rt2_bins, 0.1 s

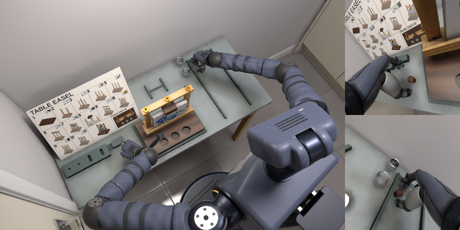R 631 -341 34, 0 0 -100, 98 -22 0, 38, tips 15 20 124, 24 73 125, 6 73 125, -10 40 66, -22 39 60. L 488 197 68, 0 0 -100, -98 -20 0, 68, tips 15 -7 124, 23 -90 125, 6 -90 125, -9 -40 66, -21 -39 59. Base. Camera 105 339 1405, 28 -27 -92, -67 -74 1

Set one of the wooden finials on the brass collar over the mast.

0 128 128 127 128 128 128 154 128 128 128 128 128 128 128 128 128 128 128 128 128 128 128 128 128 128 128 128 128 135 128 126 128 128 131 128 128 131 128 128 128 128 128 128 128 128 128 128
